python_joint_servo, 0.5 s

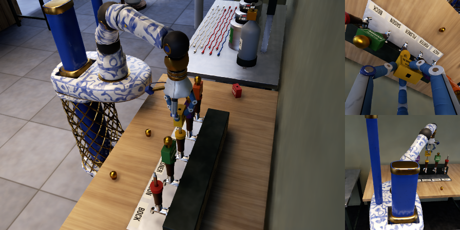R joints 53 45 35 55 -24 85 -119, 522 -348 325, 1 0 -100, -6 100 0, 31, tips 0 -22 145, 22 13 146, -19 12 146. Torso joints 572. Base. Camera 766 -1020 941, -28 70 -66, 94 34 -4
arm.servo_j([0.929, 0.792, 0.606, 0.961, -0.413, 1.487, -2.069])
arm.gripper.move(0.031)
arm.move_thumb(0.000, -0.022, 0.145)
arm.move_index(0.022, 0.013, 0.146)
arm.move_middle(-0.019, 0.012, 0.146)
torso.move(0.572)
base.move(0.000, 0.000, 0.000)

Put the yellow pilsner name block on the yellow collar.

arm.servo_j([0.948, 0.808, 0.593, 1.073, -0.418, 1.365, -2.051])
arm.gripper.move(0.016)
arm.move_thumb(0.000, -0.017, 0.144)
arm.move_index(0.011, 0.008, 0.142)
arm.move_middle(-0.008, 0.008, 0.141)
